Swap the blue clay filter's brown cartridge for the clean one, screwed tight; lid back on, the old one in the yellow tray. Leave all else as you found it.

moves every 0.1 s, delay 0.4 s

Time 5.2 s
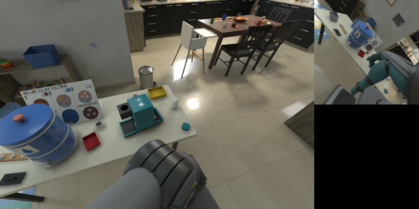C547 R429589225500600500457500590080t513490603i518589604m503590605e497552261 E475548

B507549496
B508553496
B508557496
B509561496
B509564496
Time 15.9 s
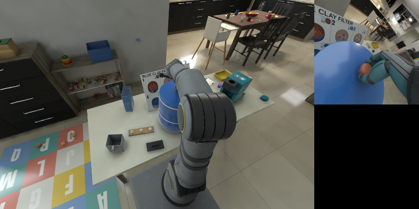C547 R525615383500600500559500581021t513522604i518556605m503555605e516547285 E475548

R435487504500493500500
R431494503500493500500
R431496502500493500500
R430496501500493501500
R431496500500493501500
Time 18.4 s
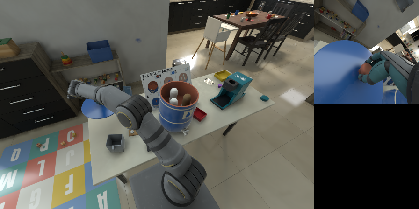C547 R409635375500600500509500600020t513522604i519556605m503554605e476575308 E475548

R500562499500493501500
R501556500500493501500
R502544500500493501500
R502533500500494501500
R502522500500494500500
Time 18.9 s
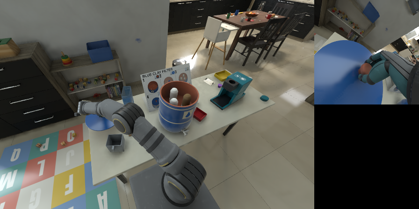C547 R404664373501600500498500600020t513522604i519556605m503554605e470587311 E475548

R502514500500495500500t502517495i498486496m501494497
R501507500501496500500
R502502500
hold
hold
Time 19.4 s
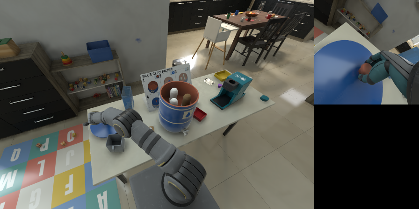C547 R404684373500600500488501599020t513522604i519556605m503554605e468596313 E475548

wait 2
R501500500t501509498i499493498m500497499
Rt499500500i500499500m500499500
R501500500499501500500t500499500i500501500m500501500
R501499500499502500500t500499500i500501500m500502500
Rt500499500i500502500m500503500
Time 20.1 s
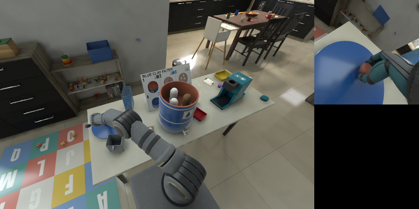C547 R404687373500600500485500599020t513522604i518556605m504554605e467597313 E475548

R501499500500502501500t500498500i500502500m500503500
Rt500491500i500509500m500510500
R501498500500502500500t500486500i500515499m500514500
R501492500500505500500t500489500i500511500
R500483500500508500500m500507500
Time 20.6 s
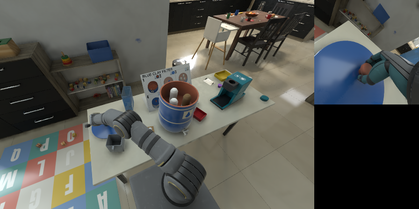C547 R403687373500600500486500599026t513519604i518559605m503557605e467598314 E475548

R501469501500512500500
R501456501500515500500
R504445501500518500500
R506437501500520500500
R512434503500521500500
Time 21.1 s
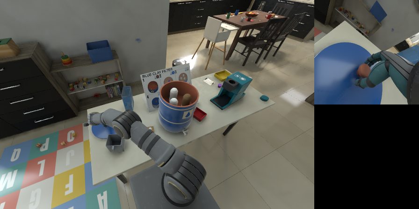C547 R403684373500600500493500600052t513507604i518572605m503571605e467597313 E475548

R517434504500521499500
R525436506500522499500
R531438508500523499500
R539443510500524500500
R544448511499524500500e518479504
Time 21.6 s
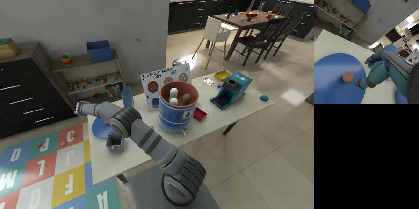C547 R406659374499600500521500598053t513507604i518572605m503572605e468589310 E475548

R550453511499524500500
R555458511499525499500
R559463511500525499500
R561467511500526499500
R563471510500526499500
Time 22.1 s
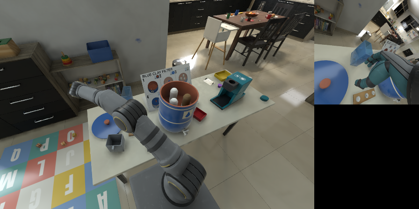C547 R420635377499600500552500585053t513506604i518572605m503572605e473579309 E475548

R565474510500526499500
R567478508499526499500
R568481507499526500500
R568484506500525500500
R568485505500525500500
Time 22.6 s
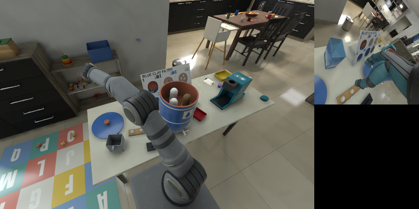C547 R445620382500600500580500560053t513506604i518572605m503572605e482570310 E475548

R568486504500524499500
R568487503499524499500
R568488501499524499500
R568488500500524500500
R567488499500523500500
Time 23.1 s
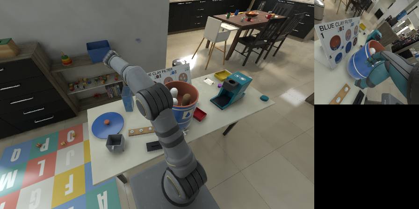C547 R476612385499600500597500523053t513506604i518572605m503572605e494562310 E475548

R568488498500522500500
R567488497500521500500
R568490496500521499500
R567495494500520499500e522499505
R565502494500519499500
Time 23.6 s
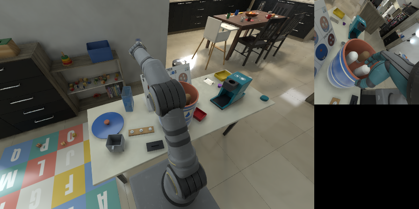C547 R502607385500600500600500492053t513506604i518572605m503572605e501560310 E475548

R554515494500518500500
R540525496500516500500
R522523498500511500500
R510513499
hold
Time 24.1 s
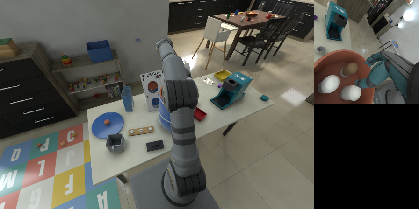C547 R530605383500600500593500463053t513506604i518572605m503572605e510559312 E475548

hold
R500500500
hold
R501506500500504500500
R501518501500511500500
R502529501499519500500
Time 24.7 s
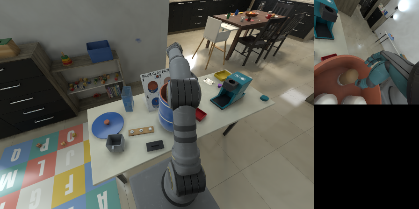C547 R538612382500600500587500451053t513506604i518572605m503572605e513560314 E475548

R501534501499524500500
R501533500500526500500
R500528500500527500500
R500522500500527500500
R500517500500525500500
R500512500500519500500
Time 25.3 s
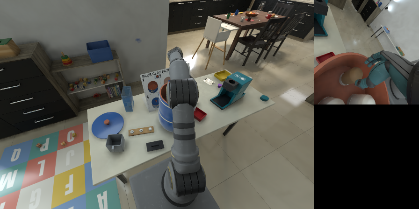C547 R539620382500600500577500437053t513506604i518572605m503572605e513564319 E475548

R501506500500511500500
hold
R500500500
hold
hold
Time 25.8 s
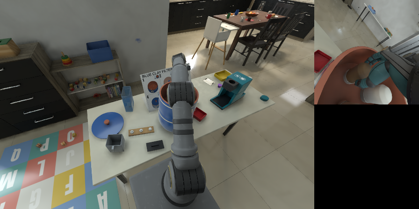C547 R539629382500600500549500413053t513506604i518572605m503572605e515573326 E475548

Rt500507500i500495500m500495500
R500500500500499500500
Rm500495500
R500500501500498500500t500505500i500501500m500501500
R500500501500498500500t500505500i500497500m500498500
R500500501500498500500t501516498i500489499m500494499
R500500500500496500500t502526494i499480497m500489498
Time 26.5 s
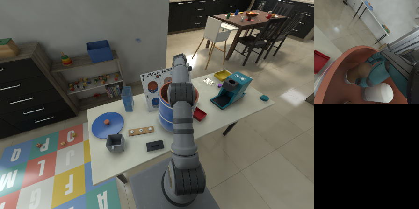C547 R539630382500600500545500411045t513511604i518569605m503569605e515574327 E475548

R500500500500493500500t502528492i499479496m501489497
R500500500500487500500t502529491i499479495m501488497
R500499500500481500500
R500499500500472500500i500479495
R501499501500463500500t498529491
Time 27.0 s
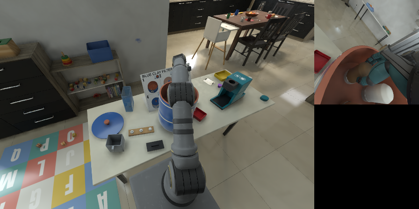C547 R539630382500600500548500412041t513514604i518568606m503567605e515573327 E475548

R502499501500451500500
R502499501500441500500t495528491
R501499501500434500500
R501499501500431500500
R500499500500431500500t502530491i499482496
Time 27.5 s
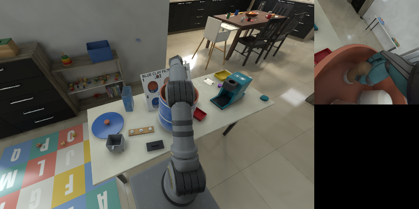C547 R539630382500600500573500431039t518515604i517567605m502566605e512567322 E475548

R500499500500431500500
R501499500501433500500
R501500500501436500500t505531492
R501500500501444500500
R501500501500453500500
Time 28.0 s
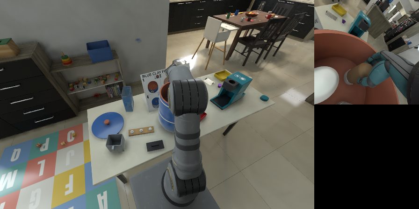C547 R539630382500600499598500518040t510513604i519565605m503566605e513553303 E475548

R501500501500460500500
R501500502500463500500
R502500502501463500500
R502500502501461500500e517502505
R501500502501460501500
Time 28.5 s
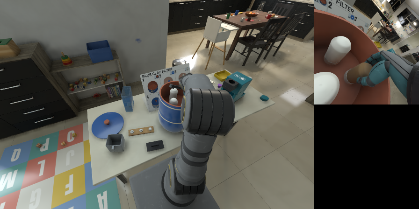C547 R538630382500600499547501588040t512513604i518566605m503566605e518548289 E475548

R501500502500453501500
R500499503500444502500
R500499503501436502500e539517529
R500499503501432502500
R500499502501431502500t501531490m500492498
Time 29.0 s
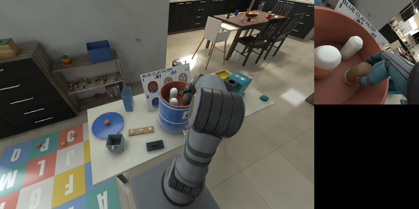C547 R539630382501600499494501600040t514513605i519566605m503565605e524548289 E475548

R500499502500430501500
R500500502500430501500
R500500502500431501500
R500500502499431501500
R499499502499431500500t498531491i499481496m501491498
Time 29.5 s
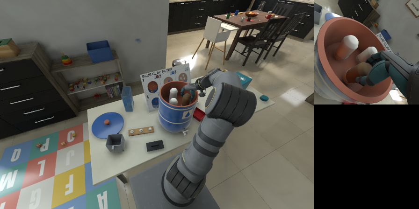C547 R539630382501600500418501557040t515513605i519565605m503565605e538556301 E475548

R499499501499445500500
R499500501499468500500
R499500500499487500500
hold
hold
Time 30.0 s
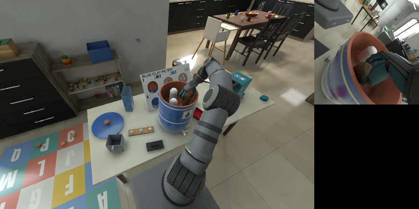C547 R539630382500600501409500459040t516514604i519567605m503566605e544574320 E475548

Rt499528492i498481496
Rt499514498i499491499m500495499
R499500501499501499500t500499500i501500500m500500501
R499500501499503499500i500501500m500501500
R500500501499508499500t500499500i500502500m500502500
R500500500500527500500t499499500i500502500m500502500
R500499500500547500500t499497500i500503500m500504500
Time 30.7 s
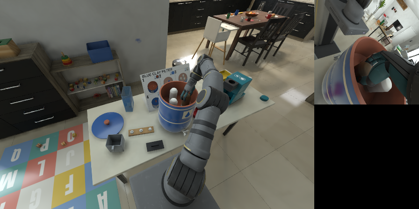C547 R539630382499600501424500435040t515514604i519567605m504566605e542579325 E475548

R500499499500562500500t499493500i499505500m500505500
R500499499500568500500t498495500i499503500m500502500
R500499500500570501500t498498500i499500500
R501499500500570501500i499498500
R501499500500570501500
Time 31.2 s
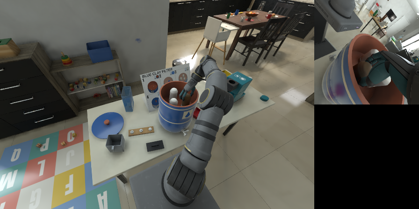C547 R539630382500600500410500456046t515511605i519570605m504569606e544574320 E475548

R501500499500570500500t500501500
R501500499500569500500
R501500499500567500500
R500500500500559500500
R499499500501549500500
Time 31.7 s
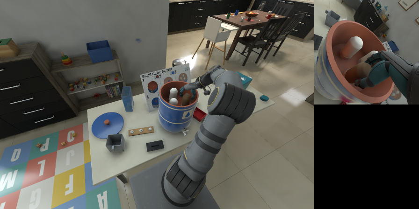C547 R538630382500600500415500553052t513507605i518572605m504571606e539556302 E475548

R499499501501541500500
R499499501501538500500
R499499501500536500500
R499499501500536499500
R500499502500537499500
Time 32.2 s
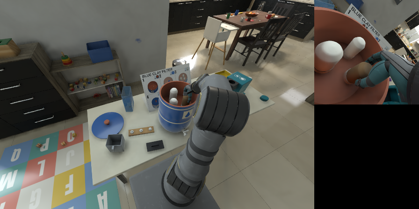C547 R539630382500600499492501600052t513507605i518571605m504571606e525548289 E475548

R501499502500543499500
R501499502501553499500
R501499501501563499500
R501499501501568498500e487515541
R501499501500570499500
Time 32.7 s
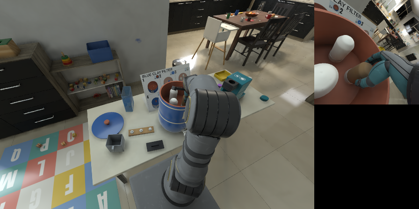C547 R538630382499600499544501590052t513507605i518571605m504571606e520548288 E475548

R500500501499570499500
R500500500499570499500
R501500499499569500500m499502499
R500500499500569500500m499502499
R499501500500569500500
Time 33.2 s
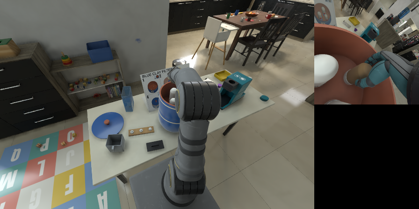C547 R539630382499600500597501523051t513507605i518571605m504570606e516552301 E475548

R499501500499556500500
R500501500499535501500
hold
hold
hold
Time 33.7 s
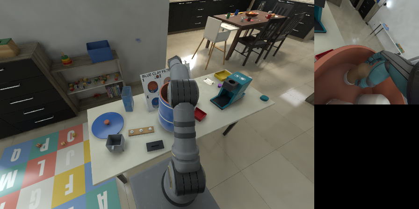C547 R539629382501600501570500428051t513507605i518571605m503571605e514567322 E475548

hold
R500500500500499500500t500505500i500495500m501495500
hold
R500500500500498500500t500505500i500495500
R500500500500498500500t500504500i500501500m500500501
R499500501500496500500t500499500i500499500
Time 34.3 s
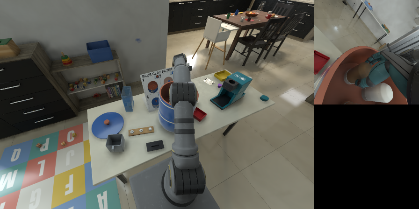C547 R539630382500600500545500411052t513507605i518571605m503571605e516573327 E475548

R499500501500490500500t500510499i500493500m500496500
R500500500500472500500t501521496i500484498m500492498
R500499500500453500500t502530492i500479496m500489497
R500499500500439500500t502528492e495460460
R500499500500433500500t502530491i499479495m500488497
